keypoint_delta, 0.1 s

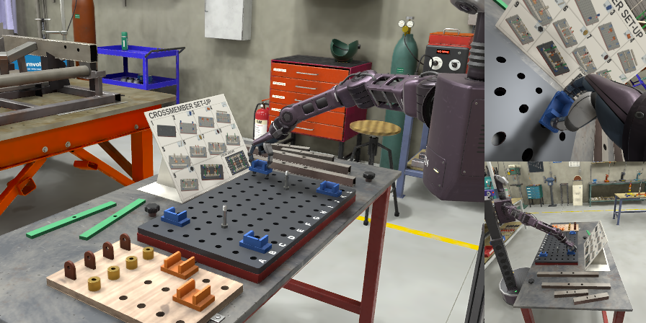R 78 523 1611, 0 100 1, -85 0 53, 42, tips 14 11 105, 20 66 105, 6 66 105, -9 35 47, -18 35 43. Base. Camera 588, 1 31 95, 100 -3 0

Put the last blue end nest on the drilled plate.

R500502500488500508514500492t502524495i499488498m499488497r500500500l500500500 B500500500
